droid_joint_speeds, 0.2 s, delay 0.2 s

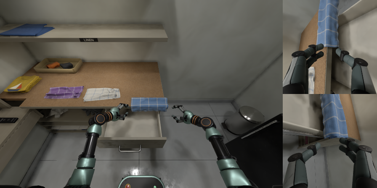R joints -2 22 87 74 -46 -38, 560 -244 808, 67 56 -49, 63 -8 77, 49, tips 0 -33 145, 12 32 146, -12 32 147. L joints -1 0 97 44 -55 -28, 560 107 834, 63 -56 -53, -65 0 -76, 31, tips 0 24 145, 12 -24 146, -12 -24 146. Torso joints 726. Base. Head 0 48. Camera 131 -1 1486, 67 0 -74, 0 -100 0

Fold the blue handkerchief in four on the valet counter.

[0.24, 0.09, -0.42, 0.43, -0.34, 0.03, 0.60, 0.000, 0.000, 0.000, 0.000, 0.000, 0.000, 0.000, 0.000, 0.000, 0.35, -0.07, 0.03, -0.47, -0.57, 0.60, 0.83, 0.000, -0.001, -0.002, 0.000, 0.000, -0.001, 0.000, 0.001, -0.001, 0.000, 0.000, 0.000, 0.00, 0.00, 0.00]
